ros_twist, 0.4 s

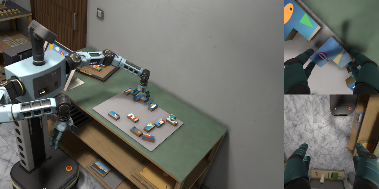R 461 -191 290, 0 0 -100, 0 100 0, 112, tips 19 -66 131, 19 66 131, -19 66 131, -19 -66 131. L 392 646 35, -2 1 -100, 79 61 -1, 87, tips 19 52 131, 19 -51 131, -19 -51 131, -19 52 131. Base. Camera 1183 -816 1301, -38 71 -59, 82 56 15

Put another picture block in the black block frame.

right_twist: {linear: {x: 0.000, y: 0.000, z: 0.000}, angular: {x: 0.00, y: 0.00, z: 0.00}}
right_gripper: {position: 0.112}
right_thumb: {thumb_x: 0.000, thumb_y: 0.000, thumb_z: 0.000}
right_index: {index_x: 0.000, index_y: 0.000, index_z: 0.000}
right_middle: {middle_x: 0.000, middle_y: 0.000, middle_z: 0.000}
right_ring: {ring_x: 0.000, ring_y: 0.000, ring_z: 0.000}
left_twist: {linear: {x: 0.000, y: 0.000, z: 0.000}, angular: {x: 0.00, y: 0.00, z: 0.00}}
left_gripper: {position: 0.069}
left_thumb: {thumb_x: 0.000, thumb_y: -0.028, thumb_z: 0.001}
left_index: {index_x: 0.000, index_y: 0.026, index_z: 0.000}
left_middle: {middle_x: 0.000, middle_y: 0.028, middle_z: 0.000}
left_ring: {ring_x: 0.000, ring_y: -0.027, ring_z: 0.000}
cmd_vel: {linear: {x: 0.000, y: 0.000}, angular: {z: 0.000}}
